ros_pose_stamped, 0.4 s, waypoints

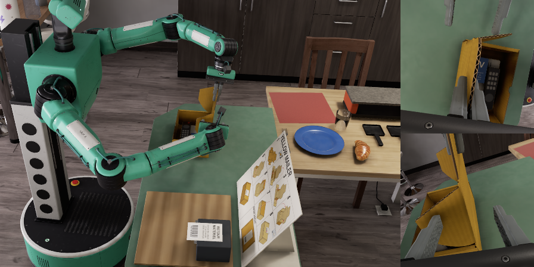R 673 -137 189, -7 94 -34, 99 3 -10, 70. L 674 -42 252, -11 -26 -96, -99 -3 12, 2. Base. Camera 731 -1631 1208, -6 81 -58, 99 10 4
right_pose: {position: {x: 0.6726, y: -0.1365, z: 0.1891}, orientation: {x: -0.590, y: -0.569, z: -0.368, w: 0.440}}
right_gripper: {position: 0.0699}
left_pose: {position: {x: 0.6741, y: -0.0417, z: 0.2524}, orientation: {x: 0.716, y: -0.683, z: 0.051, w: 0.133}}
left_gripper: {position: 0.0024}
base: {forward: 0.0000, left: 0.0000, turn_left: 0.000}

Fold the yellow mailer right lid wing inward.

right_pose: {position: {x: 0.6679, y: -0.0699, z: 0.1891}, orientation: {x: -0.593, y: -0.570, z: -0.364, w: 0.438}}
right_gripper: {position: 0.0698}
left_pose: {position: {x: 0.6741, y: -0.0416, z: 0.2428}, orientation: {x: 0.717, y: -0.682, z: 0.049, w: 0.136}}
left_gripper: {position: 0.0000}
base: {forward: 0.0001, left: 0.0002, turn_left: 0.000}
